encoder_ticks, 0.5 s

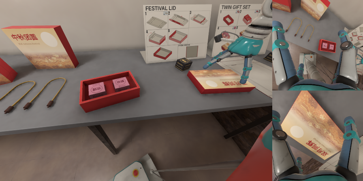R joints 22 106 -62 115 -90 46 -45, 259 -541 74, 0 1 -100, -43 -90 -1, 126, tips 0 -98 105, 84 0 117, 0 98 107, -83 0 118. L joints 122 86 -100 137 -89 52 44, 400 198 379, 51 -31 -80, 63 -50 59, 126, tips 0 72 123, 96 0 108, 0 -73 123, -95 0 110. Torso joints 557. Base. Head -29 46. Camera 147 -39 293, 61 -33 -72, -48 -88 0
2294,3260,1338,3360,1025,2571,1534,126,0,-98,105,84,0,117,0,98,107,-83,0,118,3431,3022,912,3609,1033,2634,2545,126,0,72,123,96,0,108,0,-73,123,-95,0,110,557,0,0,2048,1722,2568

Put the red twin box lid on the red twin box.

2272,3188,1321,3311,961,2554,1558,126,0,-98,105,84,0,118,0,99,106,-84,0,117,3431,3022,912,3610,1033,2634,2545,126,0,73,123,96,0,109,0,-73,123,-97,0,108,557,0,0,2048,1724,2567
